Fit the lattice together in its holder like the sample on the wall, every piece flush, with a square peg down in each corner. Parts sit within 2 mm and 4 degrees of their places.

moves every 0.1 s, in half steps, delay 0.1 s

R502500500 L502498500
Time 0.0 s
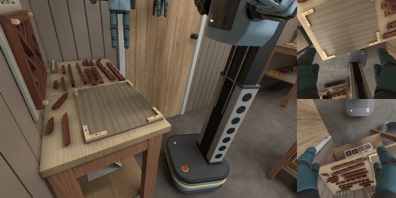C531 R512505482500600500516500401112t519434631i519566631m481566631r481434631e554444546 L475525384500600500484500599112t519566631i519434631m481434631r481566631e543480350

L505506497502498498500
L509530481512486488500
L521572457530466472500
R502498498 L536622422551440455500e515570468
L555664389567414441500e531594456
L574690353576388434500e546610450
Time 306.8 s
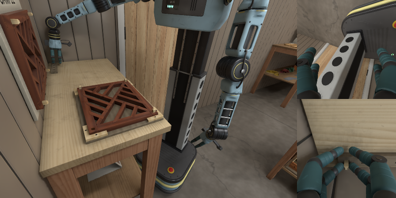C531 R353581483487599492549500413007t519488631i519512631m481512631r481487631e430496501 L591666413506580560420539455112t519566631i519434631m481434631r481566631e584547392

Rt500505500i500495500m500501500r500499500
R503492500t500505500i500495500m500501499
R503484500t500502499i500496498m500494497r500506498
R503472500t500504497i500491495m500487495r500512495
R503464500t500501498i500496497m500492498r500507498
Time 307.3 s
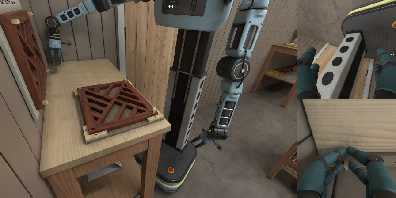C531 R353580483486599492549500413000t519494631i519507632m481511631r481487631e430495501 L591666413506580560420539455112t519566631i519434631m481434631r481566631e584547392

R503460500t500501499i500497498m500494498
R503462500m500494498
R503474500
hold
hold
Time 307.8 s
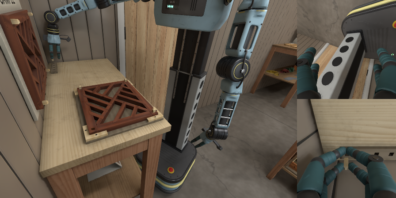C531 R353573483486599492549500413000t519493630i519506630m481510631r481488631e430491504 L591666413506580560420539455112t519566631i519434631m481434631r481566631e584547392

R503496500
hold
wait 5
R513486487498496501500
R527474469498490501500
R552470440500478500500
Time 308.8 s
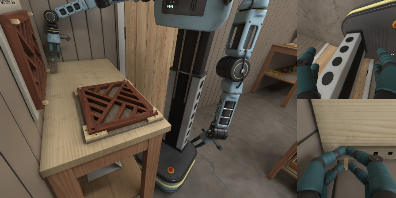C531 R353573483486599492549500413000t519493630i519506630m481510631r481488631e430491505 L591666413506580560420539455112t519566631i519434631m481434631r481566631e584547392

R574474412500470500500
R588484391500464500500
R595490381500462500500
R597496377500460500500
R597498374500460500500
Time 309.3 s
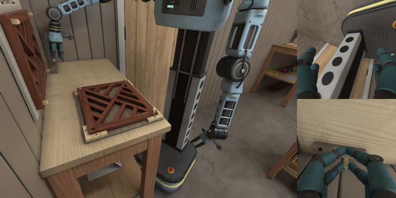C531 R367568465487599490565501424000t519493630i519506630m481510631r481488631e432484510 L591666413506580560420539455112t519566631i519434631m481434631r481566631e584547392

R597498374497460500500
R597498374497460500500e488522474
R597498374499460498500
R596498375500458500500
R596498375500458500500
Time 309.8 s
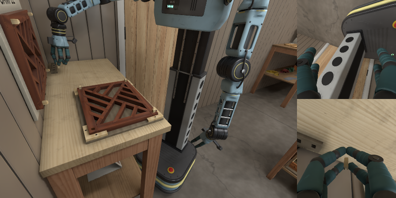C531 R388568437491599486586501448000t519493630i519506630m481510631r481488631e430489505 L591666414506580560420539455112t519566631i519434631m481434631r481566631e585547392

R594498374498460501500
R594496374498460501500
R594496374498460501500
R596498372500460500500
R596498372500460500500
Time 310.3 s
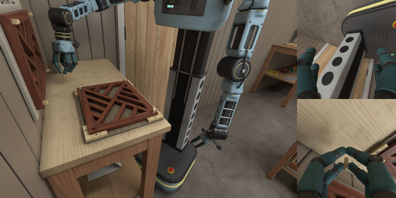C531 R405568413494599485596501473000t519493630i519506630m481510631r481488631e428497494 L591666413506580560420539455112t519566631i519434631m481434631r481566631e585547392

R595498371500460500500e501540390
R593498372498460501500
R593498372498460501500
R593498372498460501500
R593496372498462501500
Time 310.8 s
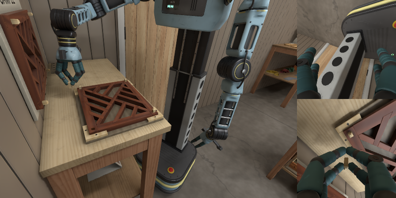C531 R424569386499599484600501501000t519493630i519506630m481510631r481488631e428506471 L591666413506580560420539455112t519566631i519434631m481434631r481566631e585547392

R595498371498462501500
R595498371498460501500
R595498371498460501500
R592504373498460501500
R586510380498462501500
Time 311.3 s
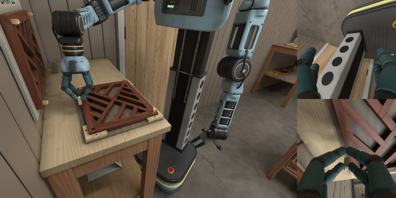C531 R445569357504599485595501532000t519493630i519506630m481510631r481488631e441508439 L591666413505580560420539455112t519566631i519434631m481434631r481566631e585547392

R571520402498470501500
R552524430498478501500
R531520461
R513510485497494502500
hold
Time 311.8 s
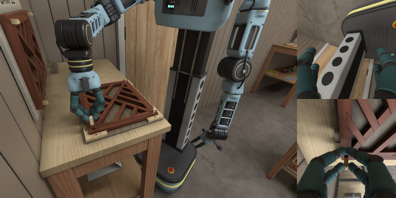C531 R457572340506599486588501548000t519493630i519506630m481510631r481488631e455506424 L592666413505580560420539455112t519566631i519434631m481434631r481566631e585547392

hold
hold
hold
R500500503
hold
R496500505
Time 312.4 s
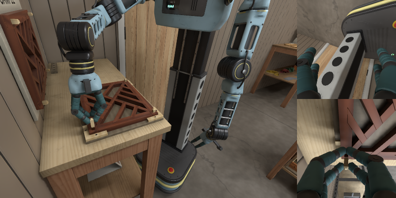C531 R458573339506599485587502549000t519493630i519506630m481510631r481488631e456506423 L592666413505580560420539455112t519566631i519434631m481434631r481566631e585547392

R496500505
hold
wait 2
R501504504
R501510504499502498500
R501514504
